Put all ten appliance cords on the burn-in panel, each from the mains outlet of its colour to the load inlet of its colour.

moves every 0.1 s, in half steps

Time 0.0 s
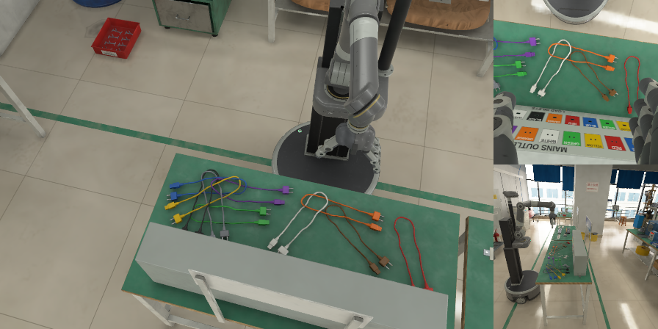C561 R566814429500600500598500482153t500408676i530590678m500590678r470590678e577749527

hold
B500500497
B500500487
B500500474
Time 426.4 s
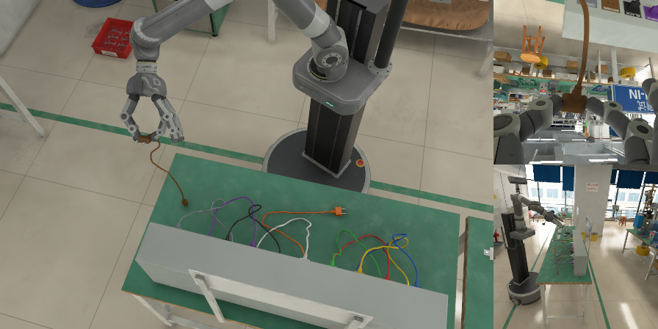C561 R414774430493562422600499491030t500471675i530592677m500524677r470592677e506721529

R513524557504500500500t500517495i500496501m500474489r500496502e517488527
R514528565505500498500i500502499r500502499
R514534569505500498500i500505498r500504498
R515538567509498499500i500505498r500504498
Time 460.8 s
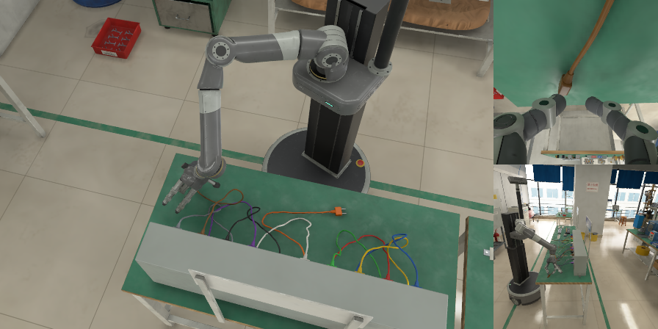C561 R416911460449584520461498408025t500475676i530625657m500523678r470625657e463792523

hold
R499504502500496500500
R499510502500494500500
R499512502
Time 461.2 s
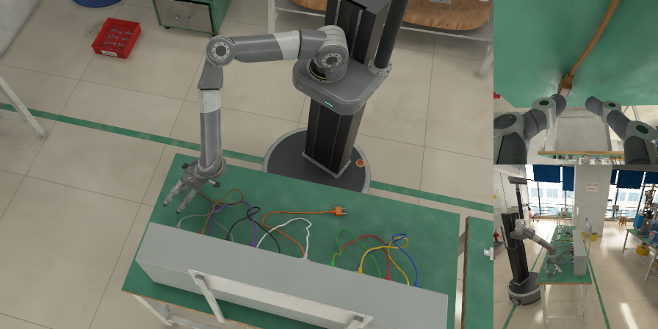C561 R416912460449584519463498407025t500475676i530625657m500523678r470625657e463793524

R500512500
R500512500
R500510500
R500508500
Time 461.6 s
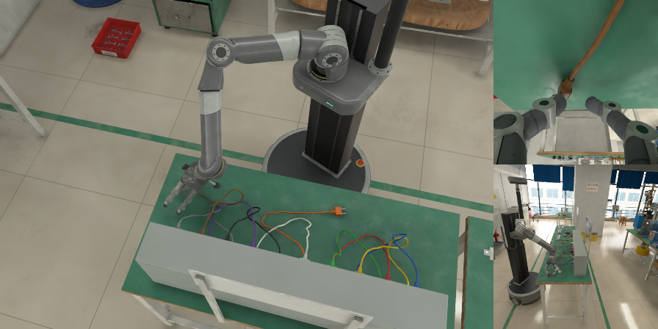C561 R416914460449584519463499407025t500475675i530625657m500523678r470625657e463794523

hold
R501508503
R502508505t500499501
R504508506
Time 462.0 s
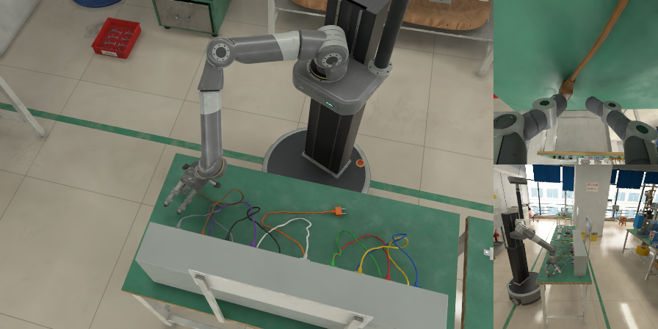C561 R417914461449584519463499407024t500476675i530625657m500523678r470625657e463794523

R506508507
R506510507t500497501
R506510507
R506510507t500498501
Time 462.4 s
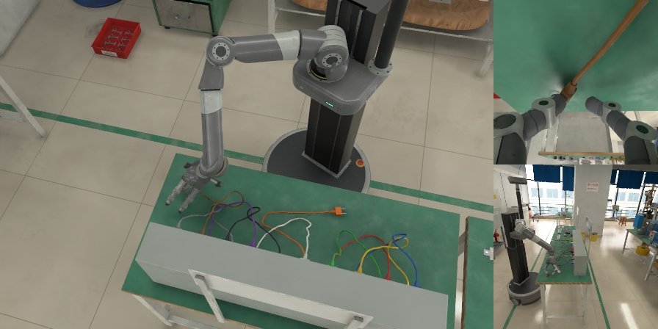C561 R418915462449584519463499407026t500474676i530625657m500523678r470625657e463793524

R504510506
R502510505t500499501
R502510505
R504508506t500500501
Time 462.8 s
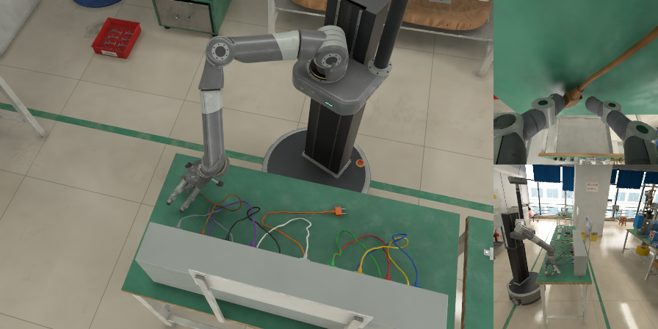C561 R419916463449584519463499407027t500473676i530625657m500523678r470625657e463794525

R507504505t500501500
R506504507t500502499
R504506506e499506508
R502506505e499506508
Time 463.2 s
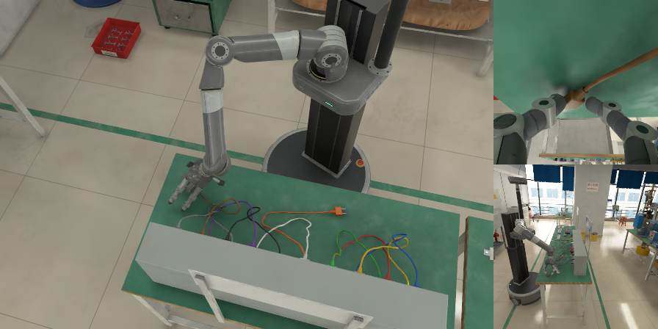C561 R420918465449584519463498407026t500475676i530625657m500523678r470625657e462794526

R503506503e499506502
hold
R502504501m500499500
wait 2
R501502498500516500500
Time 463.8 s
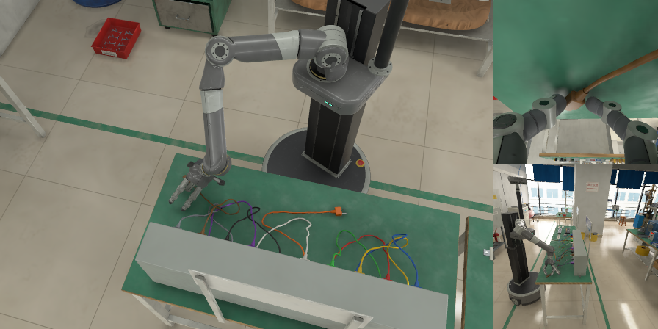C561 R420918465449584519463498407025t500475675i530625657m500524678r470625657e462795526

R500502496500528500500t500503501
R500502494500520500500t500504501
hold
R503504499498502499500t500501500
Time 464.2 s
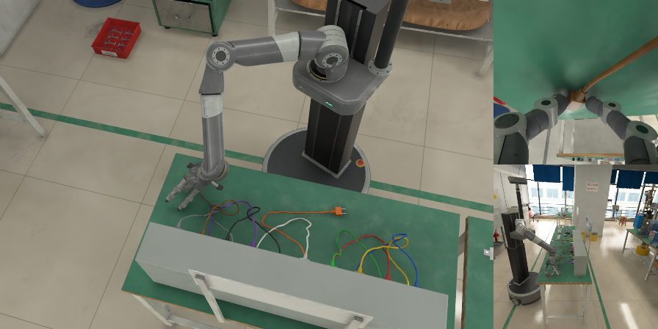C561 R420918465452584526451499413023t500477676i530625657m500523678r470625657e463796522

Rt500513495i500496503m500478492r500498502
R501504498t500527487i500493506m500459479r500495505
R501500498t500536480i500493506m500449467r500491508
R499486497500498500500t500536480i500492506m500452469r500492507
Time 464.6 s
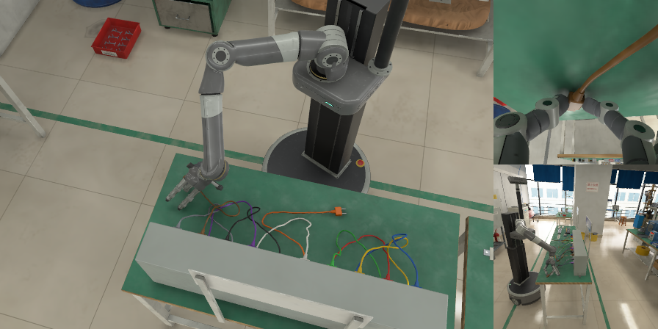C561 R421918465452584526451499413016t500479675i530619662m500518676r470620661e463796522

R499466497500492500500t500534482i500492506m500453472r500492506e500478515
R501450492500478500500t500529486i500492505m500460478r500491506
R502442490500466500500t500524490i500492505m500466484r500490507
R503444484500458500500t500520491i500492505m500471487r500496503
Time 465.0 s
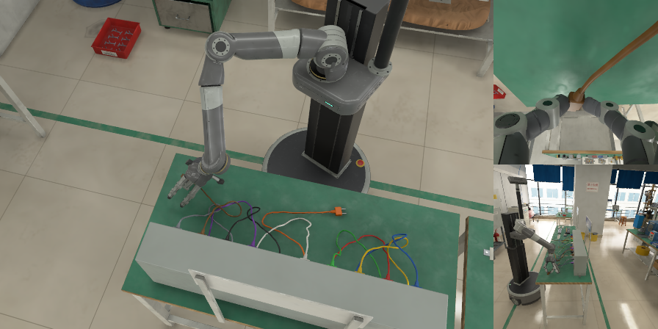C561 R421908463449584518465499406016t500480675i530609668m500519677r470605672e463788527

R503452484500454500500t500524489i500492505m500466483r500501499e506454542
R504462486500452500500t500528487i500492505m500461479r500503498e506464546
R504472491500452500500t500531484i500491504m500457475e508468549
R506478492500452500500t500534482i500493503m500453471r500505497e508474547
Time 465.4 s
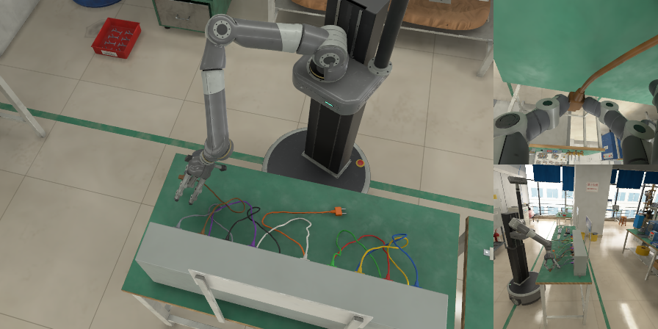C561 R421899459445584499500499400016t500480675i530599674m500519677r470603673e465779536

R505482493500452500500t500536480i500495502m500451468e509478550
R505486493500452500500e509482551
R505486493500450500500e510484548
R508488492500450500500e512484544
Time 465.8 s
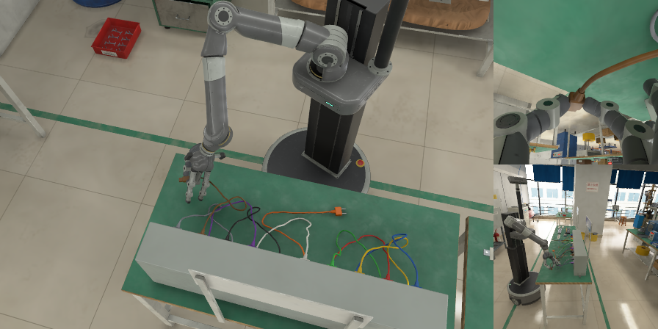C561 R423896457449584479537500407016t500480675i530595676m500519677r470607671e467774546

R508490492498452499500e511486535
R507492490498452499500e510484528
R505494487501452498500e509482515
R509498484501452498500e510474498
